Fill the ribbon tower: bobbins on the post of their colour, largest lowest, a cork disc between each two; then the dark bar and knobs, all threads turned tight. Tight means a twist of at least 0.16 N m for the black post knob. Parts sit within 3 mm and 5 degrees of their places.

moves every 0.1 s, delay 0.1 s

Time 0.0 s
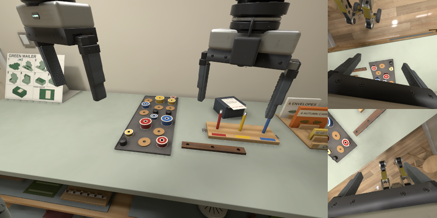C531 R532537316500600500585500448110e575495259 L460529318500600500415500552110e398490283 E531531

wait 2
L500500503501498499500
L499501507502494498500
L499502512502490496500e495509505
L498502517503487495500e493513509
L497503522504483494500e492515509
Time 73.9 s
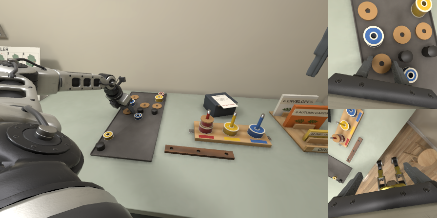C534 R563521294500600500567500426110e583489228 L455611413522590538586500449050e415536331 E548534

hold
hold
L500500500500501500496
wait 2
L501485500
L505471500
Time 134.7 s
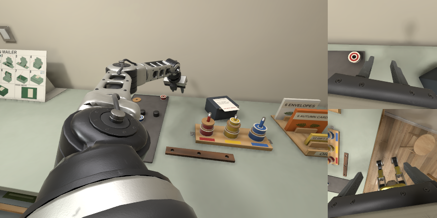C532 R581521267500600500536500407110e576489198 L516596452519578560595500469045e469542357 E569533

L456512525508485498500
L462510518507486499500
L478506510504491500500
L493502503
L500500500501500500500
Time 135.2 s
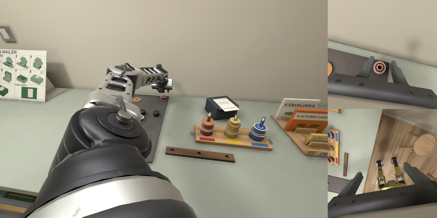C532 R581521267500600500536500407110e576489198 L500600460508571570599500488045e469544357 E569533

hold
hold
L500511498
L499521497
L499522498
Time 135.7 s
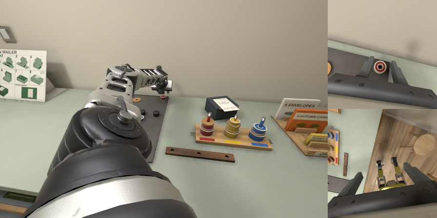C532 R581521267500600500536500407110e576489198 L500605459509571570599500488045e469545357 E569533

L500515499
L500508500
hold
L500500500
hold
L500499500500500500487
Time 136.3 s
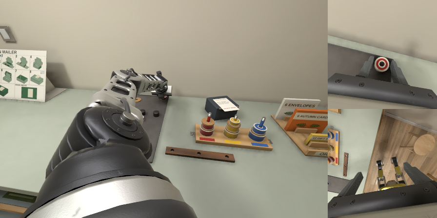C532 R581521267500600500536500407110e576489198 L500609459509571570599500488045e470547357 E569533

hold
L500500500
hold
hold
L500500500500500500493
L500500500500500500504
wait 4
L501485499
L504469496499501500500
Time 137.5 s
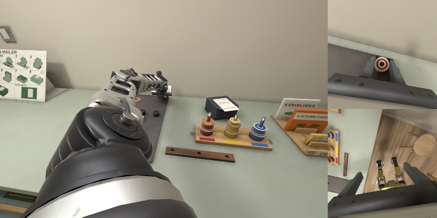C532 R581521267500600500536500407110e576489198 L500607459509571570599500488037e469546357 E569533

L514464486499504500500
L526468475500507500500
L532472467500509500500
L534475463500510500500
L534476462500512500500
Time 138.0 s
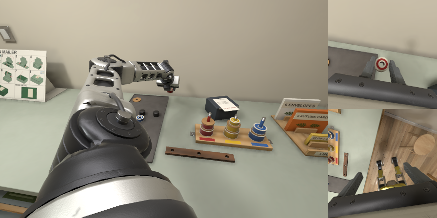C532 R581521267500600500536500407110e576489198 L513590445517571568597501475037e457536354 E569533

L534477461500513500500
L532478459499516500500
L529479457499518500500
L522482458500519499500
L517486459500519499500
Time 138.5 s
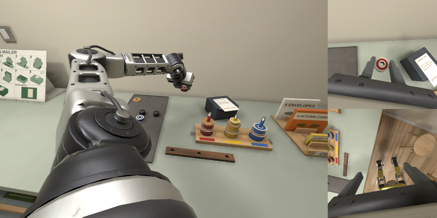C532 R581521267500600500536500407110e576489198 L529578422537571560585501448037e448530350 E569533

L514490454499518500500e482491489
L513494448499516500500e483493489
L510498445499513500500e482494488
L508501444500510500500e485493489
L508503444500508500500
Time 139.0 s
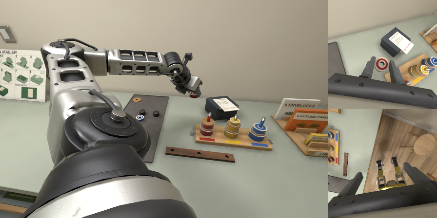C532 R581521267500600500536500407110e576489198 L535575394552571548568501427037e439526344 E569533

L507505445499506500500
L506505448499505500500
L505505455500504500500
L503503473
hold
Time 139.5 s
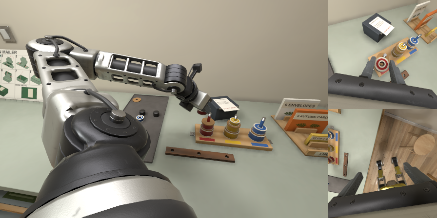C532 R581522267500600500536500407110e576489198 L537577370555571544562501421037e436524342 E569533

hold
hold
L511502507
L520504515
L522505517
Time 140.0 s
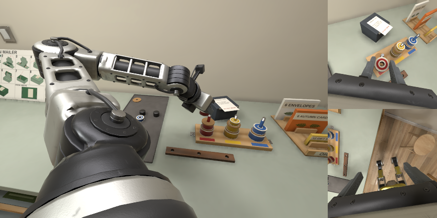C532 R581521267500600500536500407110e576489198 L542578373555571544562500421037e440526346 E569533

L518504514
L511502507500500500500
hold
hold
hold
hold
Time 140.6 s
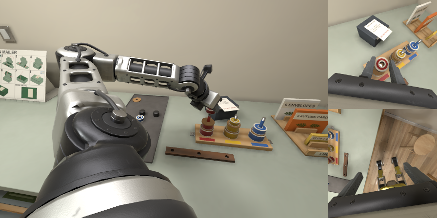C532 R581521267500600500536500407110e576489198 L547579376555571544562500421037e445529349 E569533

L499504501
L499508501
L499509501
L500510500
L500510500
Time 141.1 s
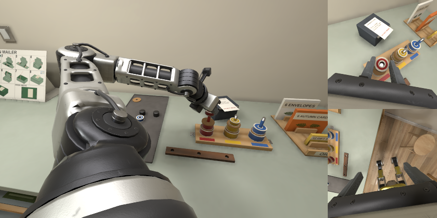C532 R581521267500600500536500407110e576489198 L547583377555571544562500421037e446529349 E569533

L500509500
L500505500
hold
L500500500
hold
L500501500
L500508500
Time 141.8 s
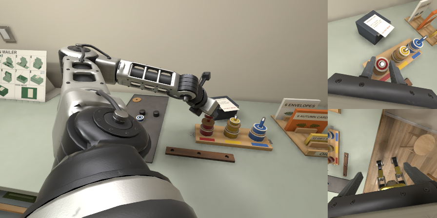C532 R581521267500600500536500407110e576489198 L547585377555571544562500421037e446529349 E569533

L500516500
L500515500
L500510500
hold
L500501500500500500511
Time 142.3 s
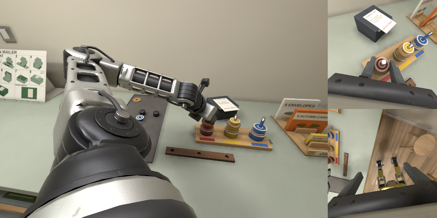C532 R581521267500600500536500407110e576489198 L547591377556571544562500421037e448530350 E569533

hold
hold
hold
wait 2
L492489493
L485478488500499500500
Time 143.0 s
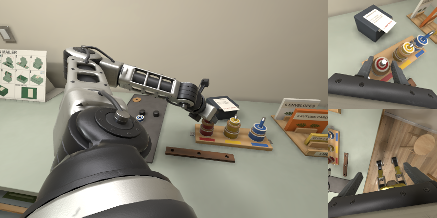C533 R581522267500600500536500407110e576489198 L545589375555571544562500421048e446529349 E569533

L486471490500494500500
L492471496500489499500
L500481509501485499500
L503492521501483499511
L496500531501482499500
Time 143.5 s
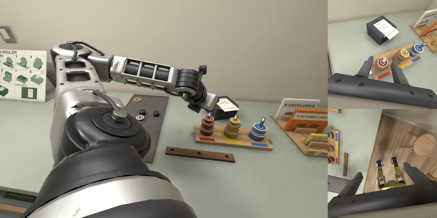C532 R581521267500600500536500407110e576489198 L542578377546570555577500436055e446529349 E569533

L486504537502481499500
L478507540502481499500
L473509542502481499500
L470510544502481500500
L468511545501482500500
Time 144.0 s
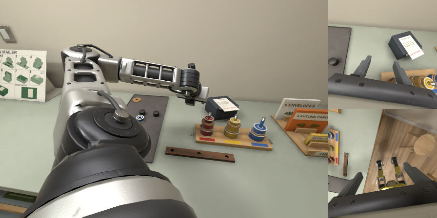C532 R581521267500600500536500407110e576489198 L530582399524567570595500467059e447530350 E569533

L466512544501482500500
L465512543502483500500
L464512541502483500500
L462512540502483500500
L460511538502483500500
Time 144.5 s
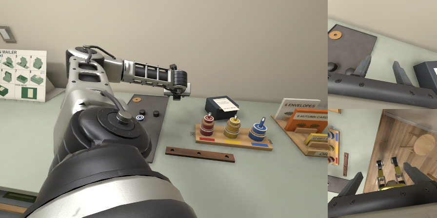C532 R581521267500600500536500407110e576489198 L511588423500565576600500500059e449531351 E569533

L458511536502482500500
L457511534502482500500
L456511533502483500500
L454511530501483501500
L452511527501483501500
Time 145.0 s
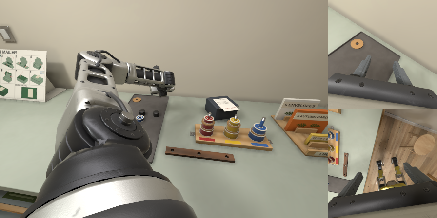C532 R581521267500600500536500407110e576489198 L487594442474563573594500533059e454534353 E569533

L451511525502483501500
L451510523502483501500
L453509520501484501500
L457508516501486501500
L475504509501492500500
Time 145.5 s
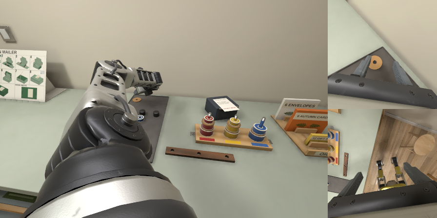C532 R581521267500600500536500407110e576489198 L461600454452561564580500560059e463542356 E569533

L492501502
L500500500
hold
hold
L500508499
L499517497
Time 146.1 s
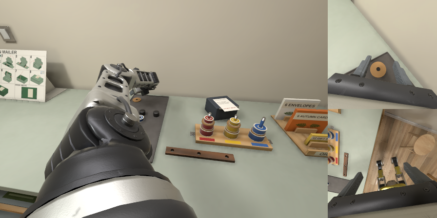C532 R581521267500600500536500407110e576489198 L459600455451560563579500562059e464543356 E569533

L499521498
L500519499
L500515500
L500510500
L500505500
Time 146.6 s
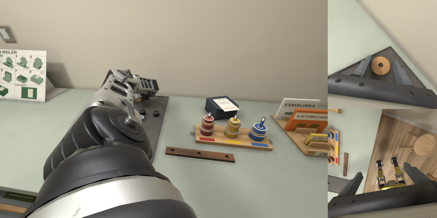C532 R581521267500600500536500407110e576489198 L458610454451560563579500562059e467548356 E569533

hold
hold
L500500500500500500488
hold
hold
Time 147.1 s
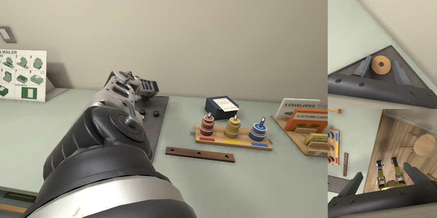C532 R581521267500600500536500407110e576489198 L458611454451560563579500561051e467548356 E569533

hold
L500500500500500500495
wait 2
L501485500
L506471500
L522469498
L540477496
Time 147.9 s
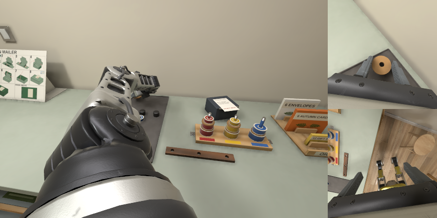C532 R581521267500600500536500407110e576489198 L463601454451561563579500561051e465543356 E569533

L551483494500501500500
L554486492500503500500
L554487490500505500500
L553487487500506500500
L552487484500508500500
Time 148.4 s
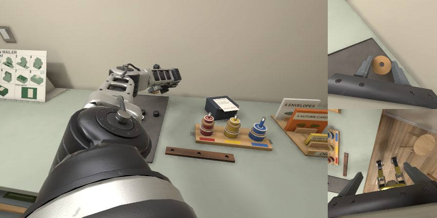C532 R581521267500600500536500407110e576489198 L491593448455561566583500556051e471545357 E569533

L551487481500510500500
L549486478500513500500
L548486476500515500500
L546486473500516500500
L544486470500518500500
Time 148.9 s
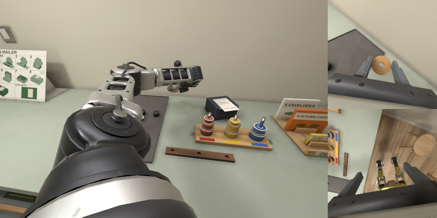C532 R581521267500600500536500407110e576489198 L518585435473560575594500534051e472543357 E569533

L541487468500519500500
L539489468500519500500
L539491468500519500500
L539492467499519500500
L540494467499519500500
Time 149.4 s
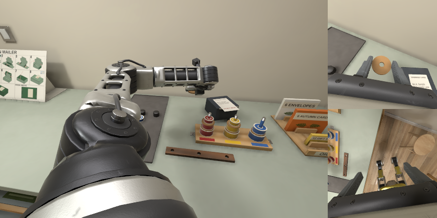C532 R581521267500600500536500407110e576489198 L540579417501560580600500498051e469542357 E569533

L541495466500519500500
L541497465500519500500e508498502
L541498465500519500500e510501501
L542499465500519499500e511505501
L542501464500519500500e514505501
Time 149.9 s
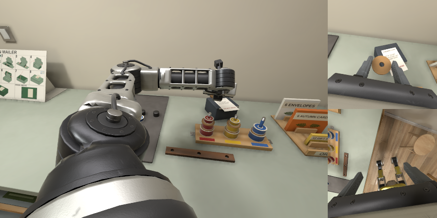C532 R581521267500600500536500407110e576489198 L563577398529560574593500463051e474543358 E569533

L543501464500519500500
L542502463499519500500
L542503463499520500500
L543503463500519500500
L542504464500518500500
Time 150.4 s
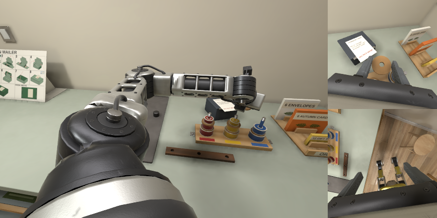C532 R581522267500600500536500407110e576489198 L586579377554561558573501432051e485547358 E569533

L537504467500517499500
L522502480500511499500
L507501493
hold
hold
L500500500
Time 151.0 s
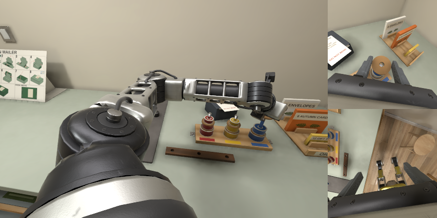C532 R581522267500600500536500407110e576489198 L596580368563560549561500421051e491549357 E569533

hold
L500503500
L500507500e501499500
L500510500e500500500
L500510501e500501500
L499511501
L499514501
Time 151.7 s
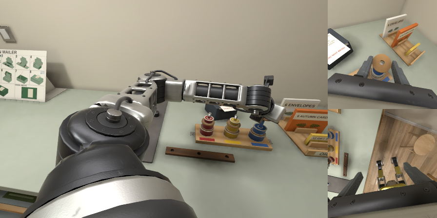C532 R581521267500600500536500407110e576489198 L596582368564559549561500421050e491549357 E569533

L499514501
L499510501499500502507
L499508501499500502506
hold
hold
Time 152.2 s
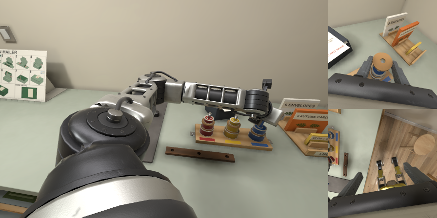C532 R581521267500600500536500407110e576489198 L596585368564559549561500421050e491550357 E569533

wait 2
L500500501
L499495500499498501500
L500492500500494499500
L500493500501490498500
L500497500502486498500
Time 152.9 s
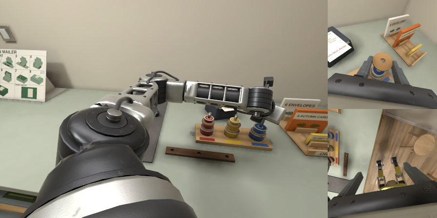C532 R581521267500600500536500407110e576489198 L596583368560559554567499426050e493550356 E569533

L499500500503482497500
L499501500503481497500
L499501500503481497500
L499501499503484497500
L499501499502487498500
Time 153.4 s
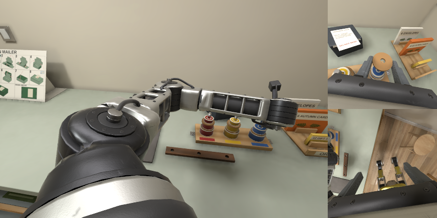C532 R581521267500600500536500407110e576489198 L596583368542553574588498452050e505554352 E569533

L499500499502490499500e514499495
L499500500501494500500
hold
L500500500500499500500
hold
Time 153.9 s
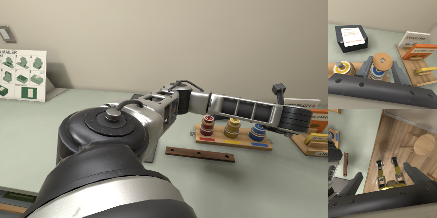C532 R581521267500600500536500407110e576489198 L595583368534551579592498462050e509554351 E569533

hold
L500502500e499497501
L500503500e498495502
L499503500e498495502
L499503500e500496501
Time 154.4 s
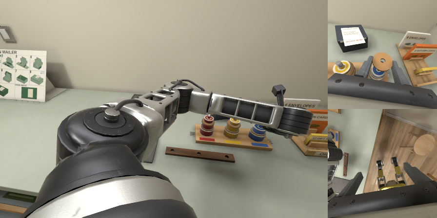C532 R581521267500600500536500407110e576489198 L595584368534551579592498462050e509553351 E569533

L500503500e499497501
hold
hold
hold
L500502500
L500504500
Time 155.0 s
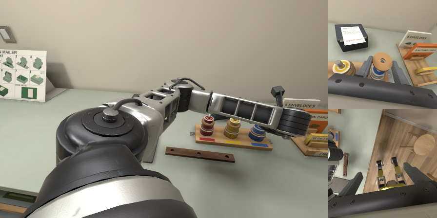C532 R581522267500600500536500407110e576489198 L595585368534551579592498462050e509552351 E569533

L500506499
L500506499
L500505500
L500505500
L500505500
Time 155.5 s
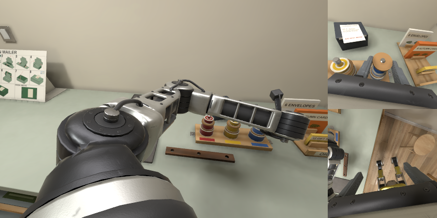C532 R581522267500600500536500407110e576489198 L595588368534551579592498462050e510553351 E569533

L500505500
hold
L500501500
hold
hold
L500506501
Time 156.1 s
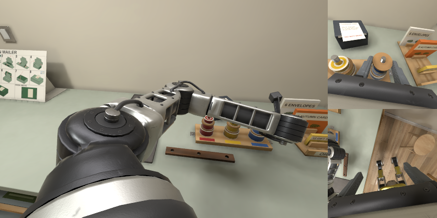C532 R581522267500600500536500407110e576489198 L595589368534551579592498462050e510554351 E569533

L500511501e500500500
L500511500e500496501
L500507500e500496501
L499505500e500499500
L500505500
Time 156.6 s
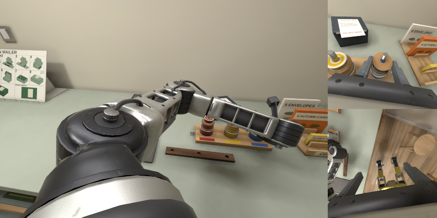C532 R581522267500600500536500407110e576489198 L595594368534551579592498462050e510553350 E569533

L500503500
hold
hold
L500502500
L500504500
L500505500
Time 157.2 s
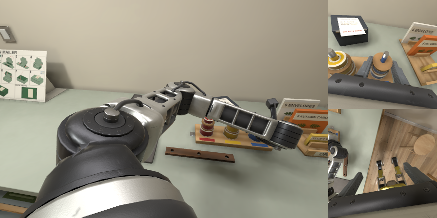C532 R581522267500600500536500407110e576489198 L595595368534551579592498462050e510554350 E569533

L500504500
hold
L500501500500500500512
hold
hold
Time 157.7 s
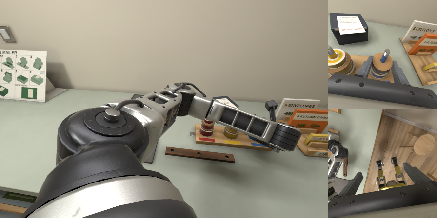C532 R581522267500600500536500407110e576489198 L595597368534551579592498462061e510555350 E569533

hold
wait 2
L497487491
L493474483
L488465480e496482506
L481465483e492477508
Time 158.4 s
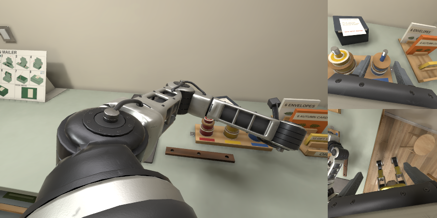C532 R581522267500600500536500407110e576489198 L593589363534551579592498461062e509551351 E569533

L469472496e476481512
L457482512500500500483
L452490522499499501500
L450495526497498501500
L449496526496496502500
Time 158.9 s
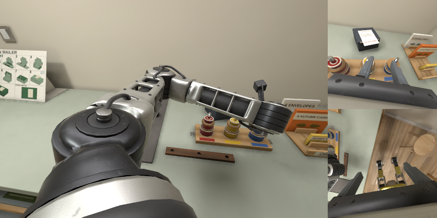C532 R581522267500600500536500407110e576489198 L573578366533552578592498462045e488543358 E569533

L449496525495495502500
L449496523493493503500
L447495522490492503500
L447495520488491503500
L447495518487489503500
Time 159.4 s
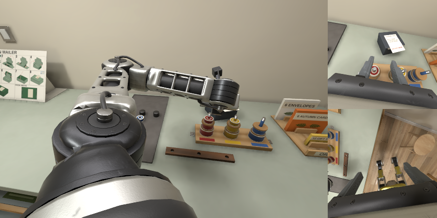C532 R581522267500600500536500407110e576489198 L544575380522564573596497473045e459536355 E569533

L447498516486488503500
L447502516485488503500e465496484
L448508517485488502500e468499483
L448513516486489502500e471499482
L448518516487490501500
